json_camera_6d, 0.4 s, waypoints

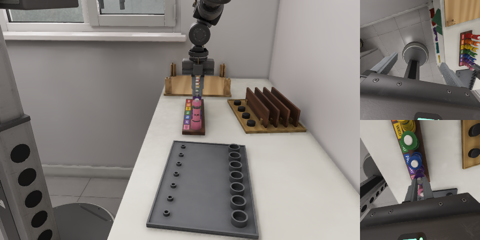R 64 -101 1004, 0 91 42, 100 3 -6, 14. L -295 -492 1182, 0 91 42, 85 22 -47, 110. Camera 473, 0 -91 -42
{"right": {"position": [0.064, -0.101, 1.004], "rotation": [0.065, -0.421, 0.905, 0.998, 0.027, -0.059], "gripper": 0.014}, "left": {"position": [-0.295, -0.492, 1.182], "rotation": [0.523, -0.361, 0.772, 0.852, 0.222, -0.474], "gripper": 0.110}}

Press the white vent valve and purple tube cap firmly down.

{"right": {"position": [0.063, -0.096, 1.006], "rotation": [0.064, -0.421, 0.905, 0.998, 0.027, -0.058], "gripper": 0.005}, "left": {"position": [-0.295, -0.492, 1.182], "rotation": [0.523, -0.361, 0.772, 0.852, 0.222, -0.474], "gripper": 0.110}}
